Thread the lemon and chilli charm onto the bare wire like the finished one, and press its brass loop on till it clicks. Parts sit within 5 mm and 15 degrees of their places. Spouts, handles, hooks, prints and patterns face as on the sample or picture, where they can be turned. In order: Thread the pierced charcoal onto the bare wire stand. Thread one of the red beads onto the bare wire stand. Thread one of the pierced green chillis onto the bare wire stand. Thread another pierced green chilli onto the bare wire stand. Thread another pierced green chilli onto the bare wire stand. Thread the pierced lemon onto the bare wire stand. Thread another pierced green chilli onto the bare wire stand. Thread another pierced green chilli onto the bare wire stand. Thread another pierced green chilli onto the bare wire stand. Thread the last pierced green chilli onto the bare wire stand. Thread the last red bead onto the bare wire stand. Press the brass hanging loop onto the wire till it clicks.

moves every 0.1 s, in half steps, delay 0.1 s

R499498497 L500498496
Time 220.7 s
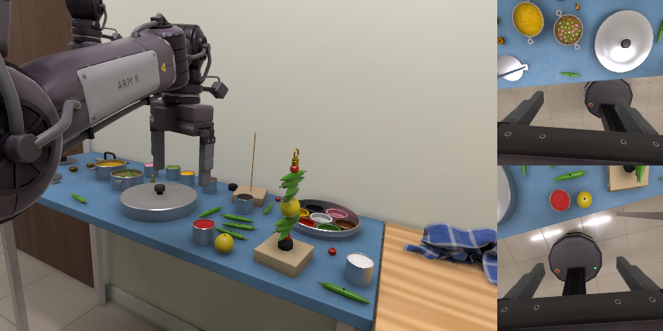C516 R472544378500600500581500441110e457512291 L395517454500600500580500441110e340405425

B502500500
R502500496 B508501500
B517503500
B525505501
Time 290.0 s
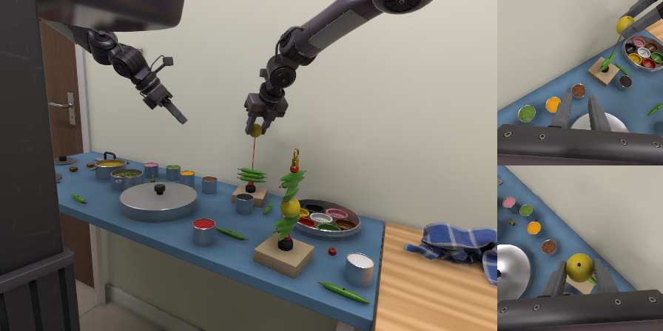C516 R507538476477582553592500540039e555457376 L452533478563572528541500409025e338450467

hold
R500508496
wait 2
R502524496
R502544496e492514511
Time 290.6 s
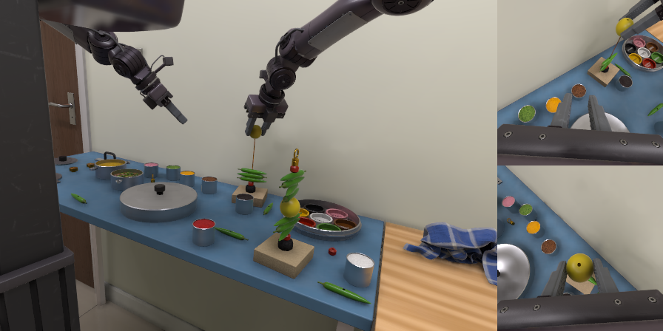C516 R507538476477582553592500540039e555457376 L452533478563572528541500409025e338450467

R500556496e490516515
R499560497e487526511
R499564497e484530512
R499564497
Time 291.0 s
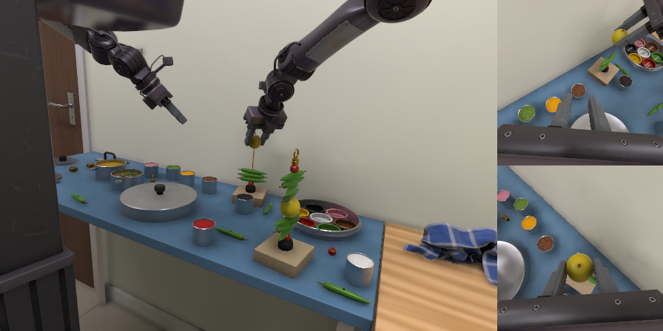C516 R507548476477582553592500540039e553461377 L452533478563572528541500409025e338450467

R500562496
R500560496
R499552497
R499540497
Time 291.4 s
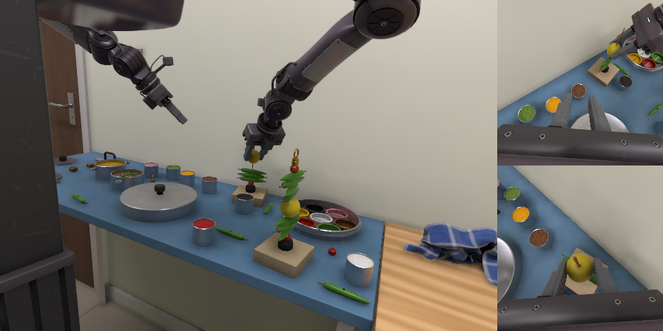C516 R507559476477582553592500540039e550466379 L452533478563572528541500409025e338450467

R499524497
R499512497
hold
hold
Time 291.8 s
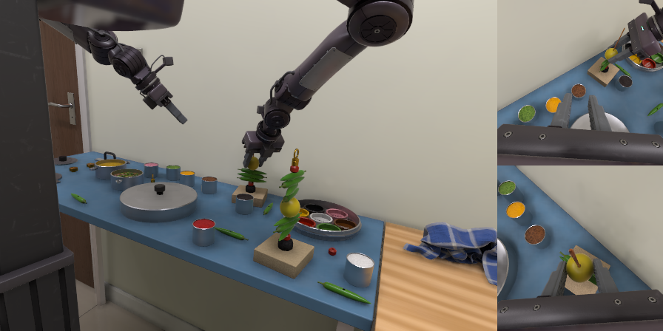C516 R507564476477582553592500540039e549468379 L452533478563572528541500409025e338450467

R501500498500500500500
hold
hold
hold
R499498497 L500496496
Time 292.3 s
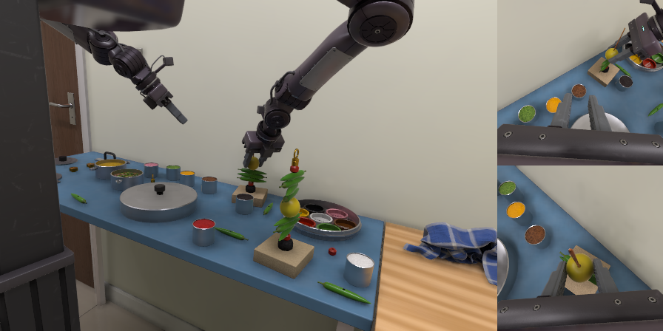C516 R507564476477582553592500540039e549468379 L452533478563572528541500409025e338450467

hold
hold
hold
R499498497500500500512 L480508482500504500500
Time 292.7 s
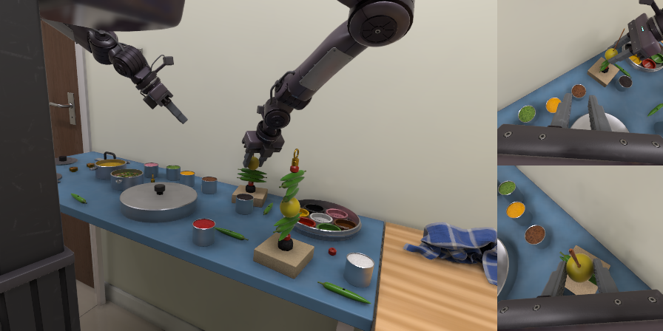C516 R507564476477582553592500540039e549468379 L452533478563572528541500409025e338450467

L460516465499512502500
L442522448498520504500
R501496494 L428528436499526506500
R506486481 L424530431498532508500
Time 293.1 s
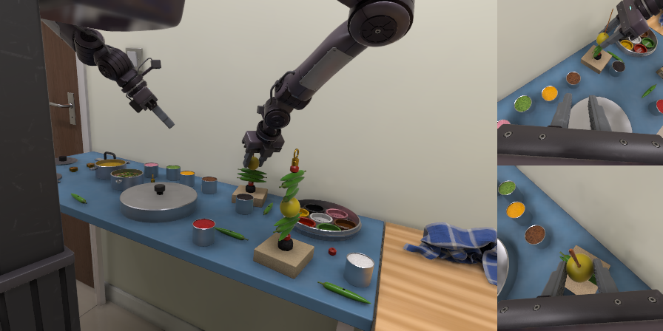C516 R507563476477582553592500540043e549468379 L442537470564574520530500405025e336443466

R511474463 L424530431498534508500
R516456445500504500500 L427530433500534509500
R515440431502510501500 L428528436500536509500
R507436424508520502500 L429528438500536509500
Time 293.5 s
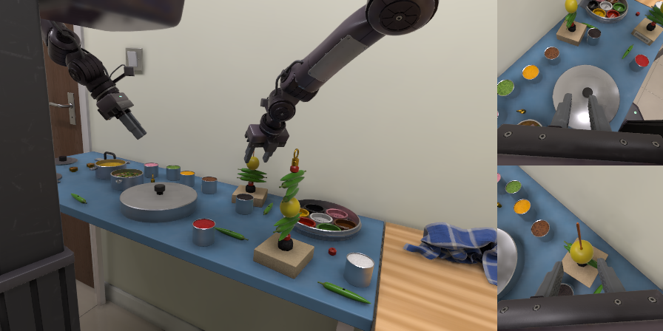C516 R510556467478582554593500538051e553465371 L426544456562578503504500400025e336432466

R500440420511528504500 L428530440501534510500
R493444421511532504500e510476410 L425534450501534510500
R488448425512532502500 L422538464501536510500
R489454432511528501500 L421546486502536508500
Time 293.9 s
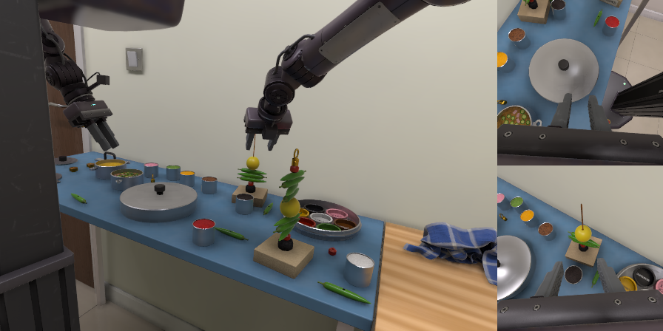C516 R510543450489577563598500517051e558459350 L409551444555582487477501403025e337428466

R491460438509524500500 L422552505502534508500
R492468452506518501500 L424558522504534509500
R494478465504510500500 L426562530504534509500
R497490480503504499500 L440564531503528506500
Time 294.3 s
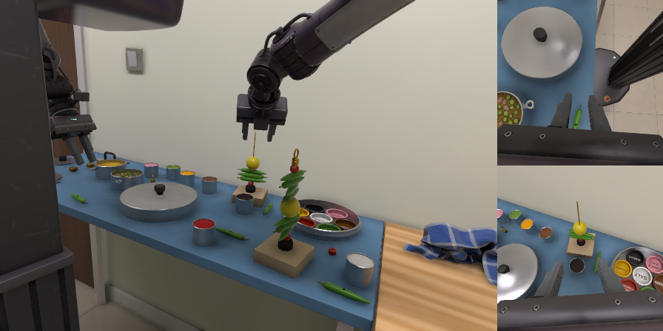C516 R508535439499573568600500502051e557456336 L394562445546586477455501411025e337430466

L455560523503520506500
L473550512503514504500
L488536505504510502500
L496518500
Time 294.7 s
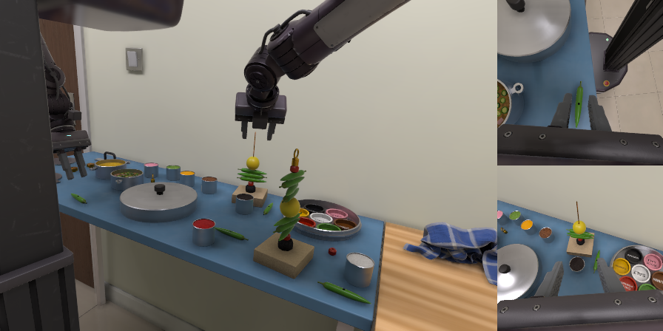C516 R507534437500572569600499500051e556455333 L383576451538588471439500420025e335441465

hold
L501500498499500502500
hold
hold
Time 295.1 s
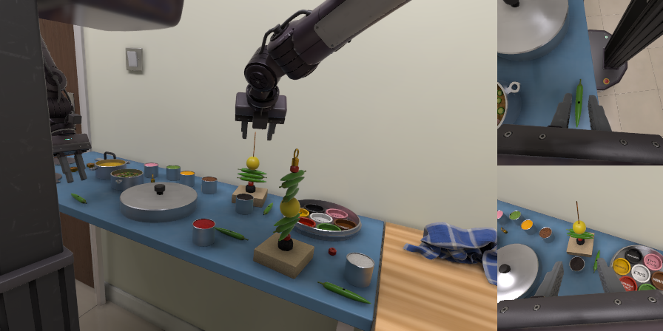C516 R507534437500572569600499500051e556455333 L383577451537588471438500421025e335443465

hold
hold
L500518496
L500538496
L499546497
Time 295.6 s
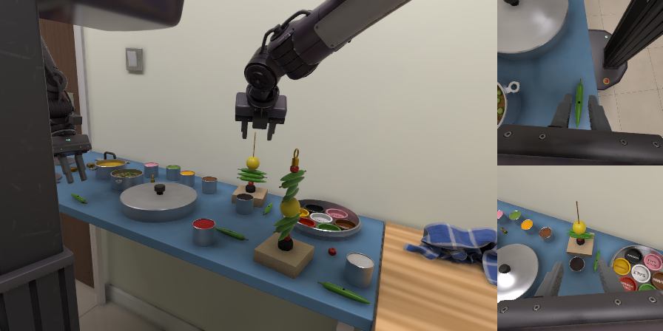C516 R507534437500572569600499500051e556455333 L383579451537588471438500421025e335445464

L498548499
L499540497
L501528498
L501514498
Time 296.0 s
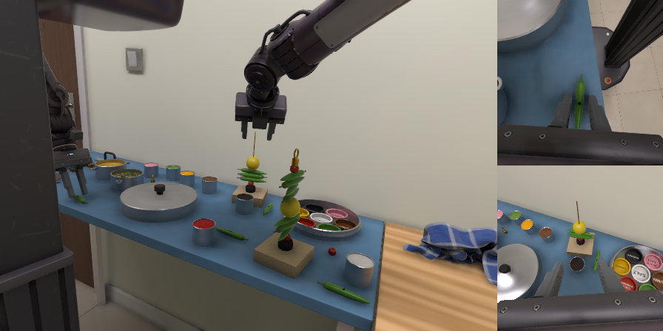C516 R507534437500572569600499500051e556455333 L383589451537588471438500421025e336455462

hold
hold
hold
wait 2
L498500499
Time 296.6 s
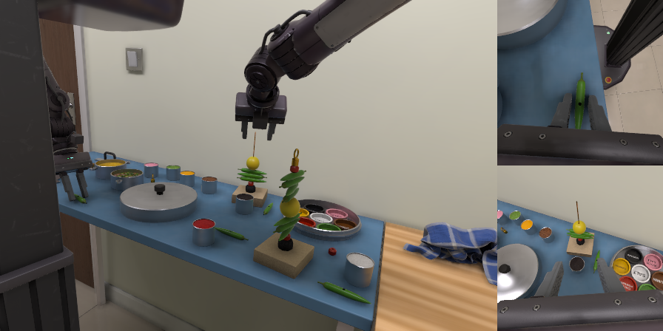C516 R507534437500572569600499500051e556455333 L383591451537588471438500421025e336457461

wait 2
L501498498
hold
L500498500500502500486
hold
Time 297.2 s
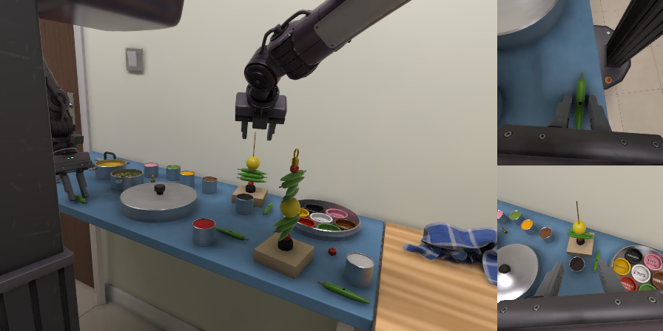C516 R507534437500572569600499500051e556455333 L383591451537588471438500421025e336457461

hold
hold
hold
hold
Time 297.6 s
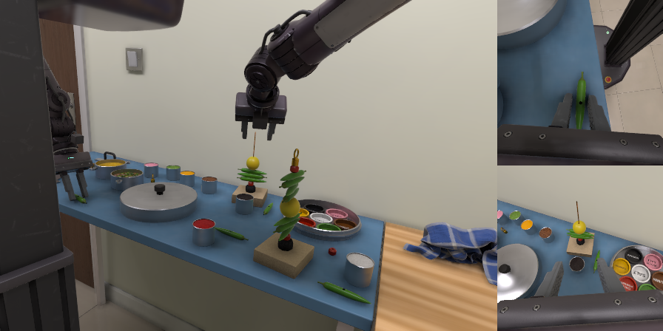C516 R507534437500572569600499500051e556455333 L383591451537588470438500422024e336457461

hold
hold
L499500497502500501497
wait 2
L502476496
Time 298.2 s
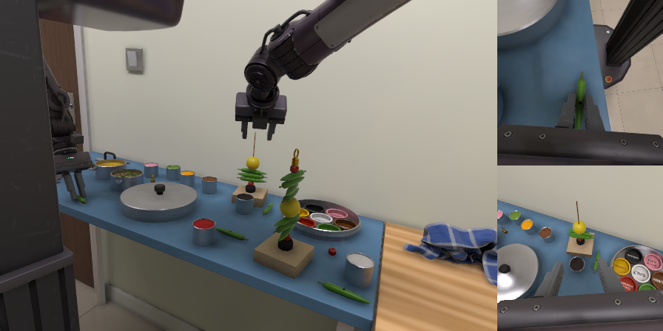C516 R507534437500572569600499500051e556455333 L383591451537588471438500422013e336457461

L507448499
L521426503
L538416502
L561420506
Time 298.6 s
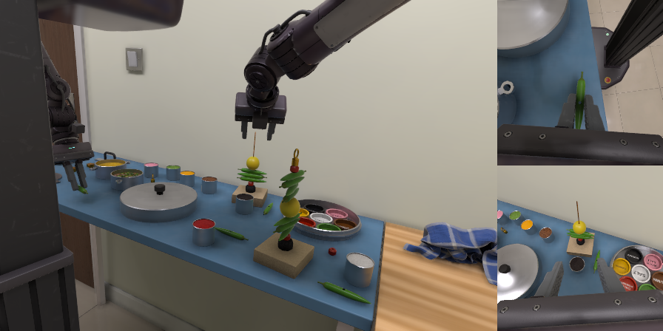C516 R507534437500572569600499500051e556455333 L385581452536589471438500422013e335448464

L578434508
L587446511499496497500
L594454512499492497500
L595458513500492500500
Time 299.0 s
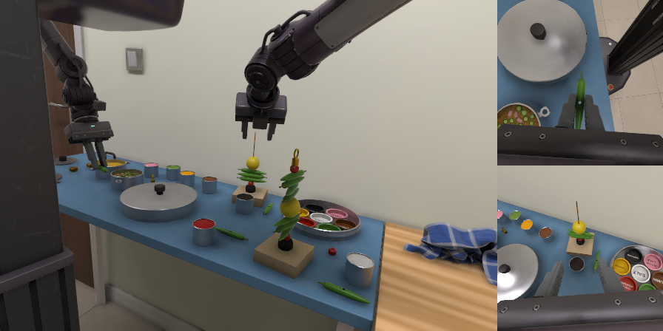C516 R508534437500572569600500500051e556455333 L401566454537588472439500421013e336440466

L595460513500492500500
L595460513500490500500
L597460514500488500500
L598460513500488500500
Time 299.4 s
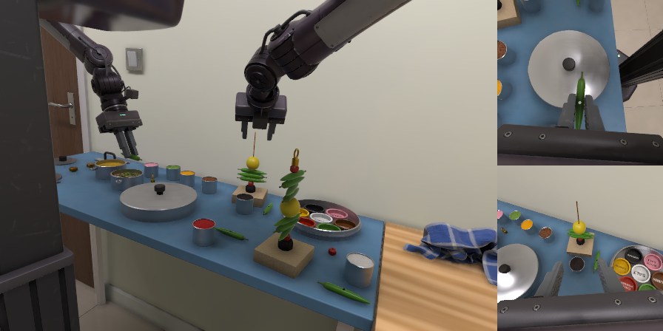C516 R507534437500572569600499500051e556455333 L422557458539588474445500417013e337448466

L595460513500488500500
L595458513500486500500
L595458513500486500500
L595460513500486500500
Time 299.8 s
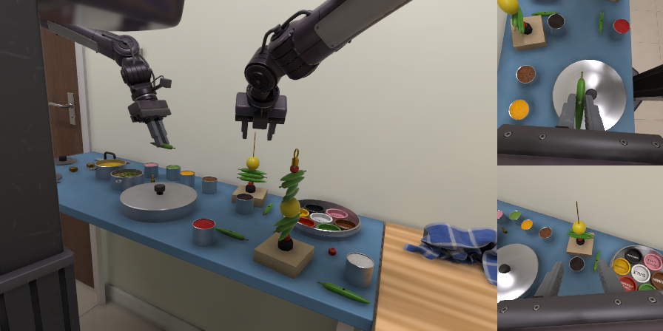C516 R508534437500572569600499500051e556455333 L444549461541588478453500412013e345464468

L595460513501486498500e578556524
L595460513501488498500
L595460513500488500500
L595462513500488500500
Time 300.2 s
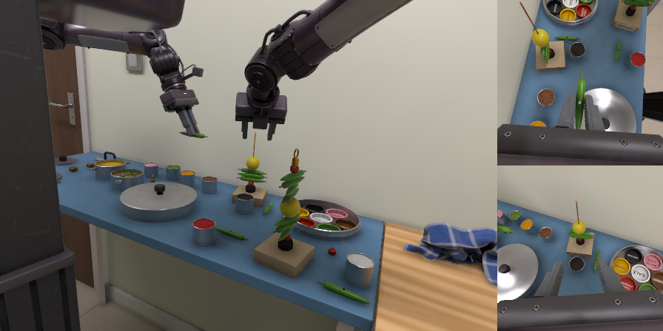C516 R508534437500572569600499500051e556455333 L463541464544588482462501408013e361477473

L597464514500488500500
L598472513500488500500e605500530
L597482514500490500500e599488527
L588490514500492500500
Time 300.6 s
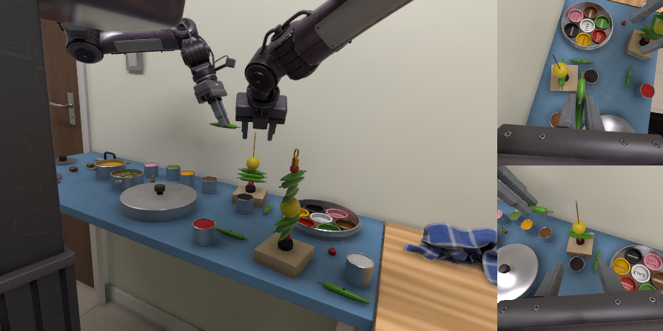C516 R508534437500572569600500500051e556455333 L488533468545588487472500404013e384481479

L574496511500494500500
L555500507501494498500
L537502504
L515500501
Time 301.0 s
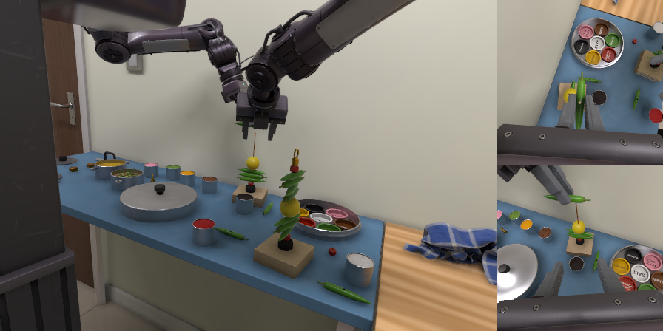C516 R508534437500572569600500500051e556455333 L504532471545588488476500403013e400480481

L502498501
hold
hold
hold
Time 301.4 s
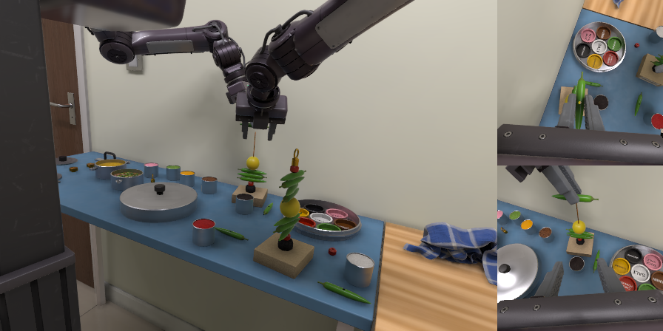C516 R508534437500572569600500500051e556455333 L508532471546588489477500403013e403480480

hold
L496498500
hold
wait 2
L497500501
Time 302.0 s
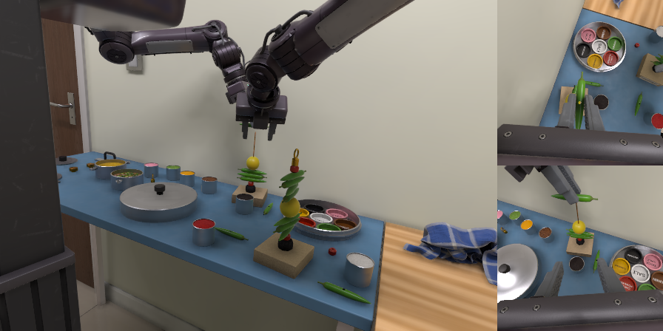C516 R508534437500572569600500500051e556455333 L508532472546588489477500403013e402480480

L497502505
L498504508
L498504508
L498504508
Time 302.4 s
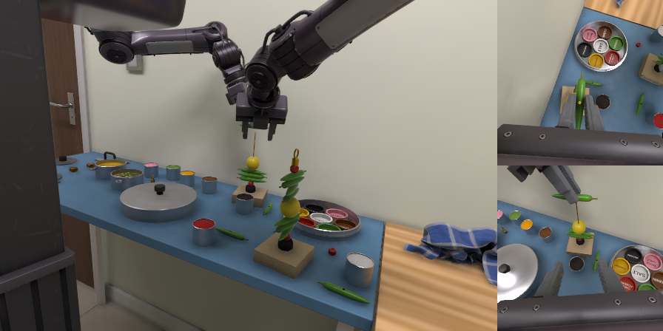C516 R508534437500572569600500500051e556455333 L508533473546588489477500403013e402480480

L498504508
L499504506
L500504504
L499506502
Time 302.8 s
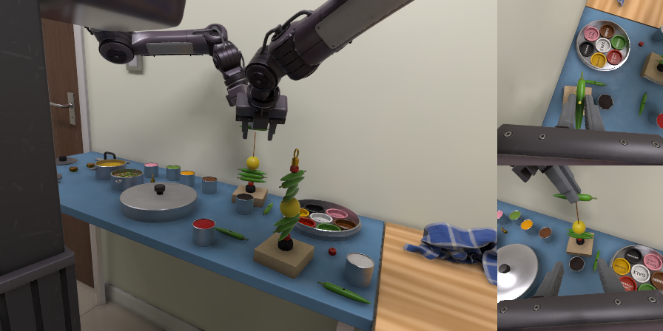C516 R508534437500572569600500500051e556455333 L508534475546588489477500403013e402480480

L497508501
L496510498
L496510498
L496508500
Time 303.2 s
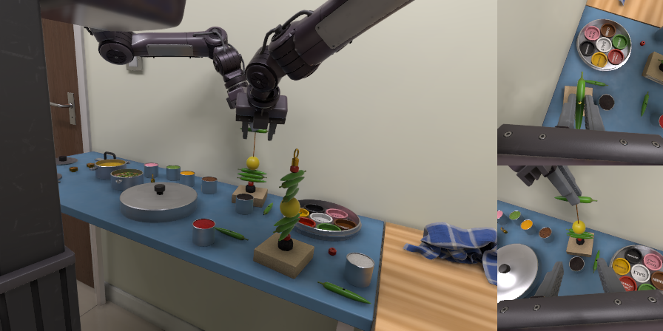C516 R508534437500572569600500500051e556455333 L508536475546588489477500403013e402481480

hold
hold
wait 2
L496524498
L496548498
